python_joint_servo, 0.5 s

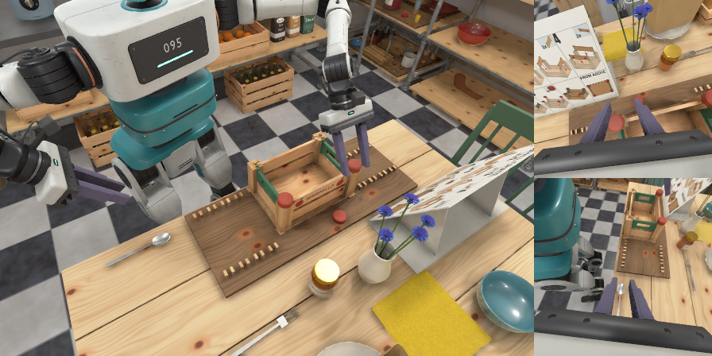R joints 104 116 -95 142 -62 76 -49, 249 -272 240, 15 55 -82, 96 -27 0, 27. L joints 94 53 -101 108 -113 59 39, 572 216 185, 51 -13 -85, -36 -93 -8, 54. Torso joints 358. Base. Camera 774 -357 801, -43 47 -77, 73 68 1
right.servo_j([1.807, 2.026, -1.653, 2.480, -1.074, 1.321, -0.856])
right.gripper.move(0.027)
left.servo_j([1.646, 0.934, -1.754, 1.884, -1.971, 1.034, 0.689])
left.gripper.move(0.054)
torso.move(0.358)
base.move(0.000, 0.000, 0.000)

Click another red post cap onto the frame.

left.servo_j([1.591, 0.731, -1.758, 1.561, -1.670, 1.070, 0.158])
